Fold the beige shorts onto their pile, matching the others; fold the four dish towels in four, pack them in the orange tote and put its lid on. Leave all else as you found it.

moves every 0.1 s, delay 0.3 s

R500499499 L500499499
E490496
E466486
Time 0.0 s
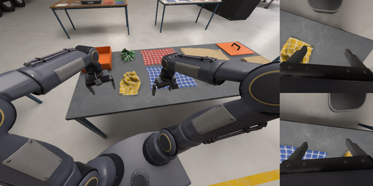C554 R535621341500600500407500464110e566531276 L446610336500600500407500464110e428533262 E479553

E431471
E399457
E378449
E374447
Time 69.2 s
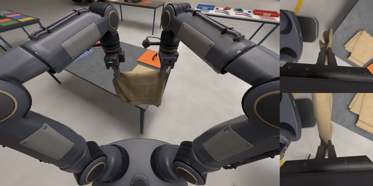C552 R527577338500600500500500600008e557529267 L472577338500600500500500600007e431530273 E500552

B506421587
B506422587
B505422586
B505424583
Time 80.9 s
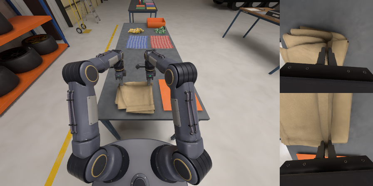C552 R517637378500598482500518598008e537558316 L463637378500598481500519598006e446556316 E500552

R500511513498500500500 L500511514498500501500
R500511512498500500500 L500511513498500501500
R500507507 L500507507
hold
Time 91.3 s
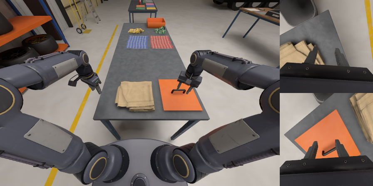C552 R568615343500600500413500549050e574532269 L430615343501600500413501549050e427531269 E500552

B496482500
B494471500
B491462500
B489455499
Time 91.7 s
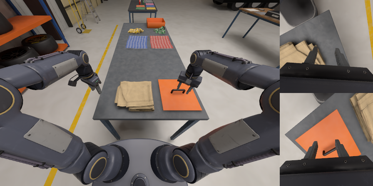C552 R568615343500600500413500550050e574532269 L431615343501600500413501550050e427531269 E500552

B487447499
B486440500
B486437500
B484432499
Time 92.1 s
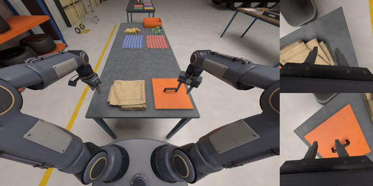C552 R568615343500600500413500550050e572532269 L431615343501600500413501550050e425531269 E500552

B484430499
B484430500
B484430500
B484432499
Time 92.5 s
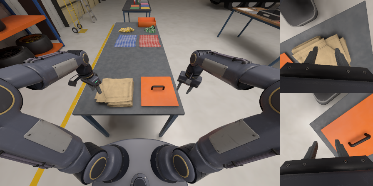C552 R568615343500600500413500550050e570532269 L430615343501600500413501550050e423531269 E500552

B485436499
B486441500
B487447500
B490456499
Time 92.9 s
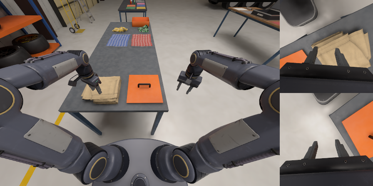C552 R568615343500600500413500550050e570532270 L430615343501600500413501550050e423531270 E500552

B492464499
B494473500
B495482500
B498492500
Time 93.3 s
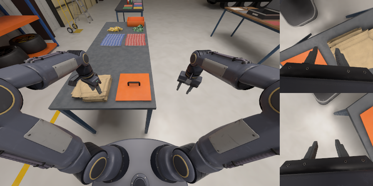C552 R567615343500600500413500550050e571532269 L430614343501600500413501550050e424531269 E500552

B500496503
B500493508
B500486515
B500480522
